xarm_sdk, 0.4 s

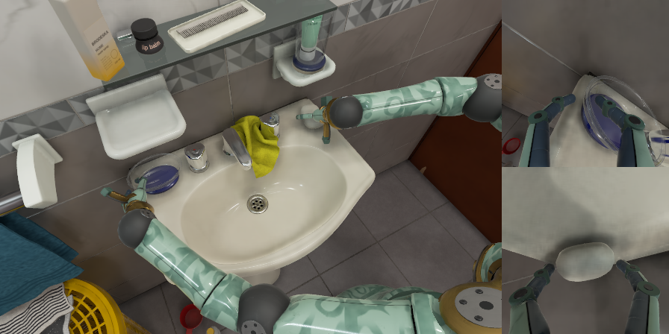R 571 33 16, 67 -9 -74, 28 95 14, 65, tips 0 -38 96, 0 38 97. L 574 500 32, 87 1 -50, 27 -85 46, 20, tips 0 16 96, 0 -15 97. Camera 146 406 608, 51 -23 -83, -46 -89 -4
right.set_servo_cartesian([571.5, 33.4, 15.6, 169.6, 41.6, 156.6])
right.set_gripper_position(663)
right.move_thumb(0.0, -38.1, 96.3)
right.move_index(0.0, 37.6, 96.9)
left.set_servo_cartesian([574.1, 499.7, 31.6, 137.4, -47.4, 51.7])
left.set_gripper_position(203)
left.move_thumb(0.0, 15.5, 96.3)
left.move_index(0.0, -15.3, 96.5)

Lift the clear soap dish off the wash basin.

right.set_servo_cartesian([571.5, 33.4, 15.0, 169.5, 41.5, 156.6])
right.set_gripper_position(661)
right.move_thumb(0.0, -37.7, 96.3)
right.move_index(0.0, 37.9, 96.8)
left.set_servo_cartesian([572.3, 498.5, 33.0, 137.5, -47.4, 51.7])
left.set_gripper_position(204)
left.move_thumb(0.0, 16.3, 96.6)
left.move_index(0.0, -15.6, 96.9)
